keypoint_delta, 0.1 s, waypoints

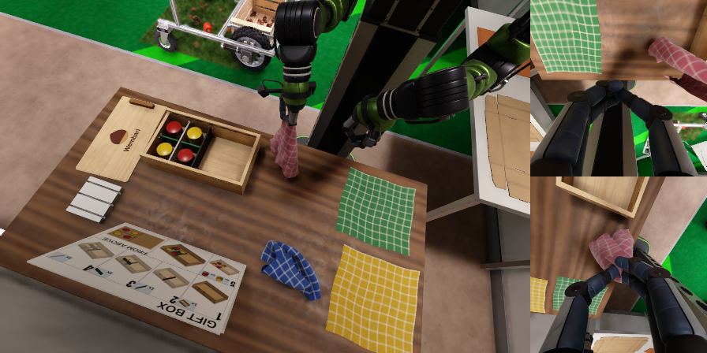R 99 525 422, 2 99 14, -15 -14 98, 0, tips 0 -5 145, 12 4 146, -12 4 147. L 280 525 357, 5 100 8, -91 1 41, 0, tips 0 4 144, 12 -4 146, -12 -5 146. Base. Camera 813, 6 91 41, 100 -7 0

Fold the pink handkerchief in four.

R500500500t500515492i500488495m500487494 L500500500t500500500i500501500m500500499 B500500500
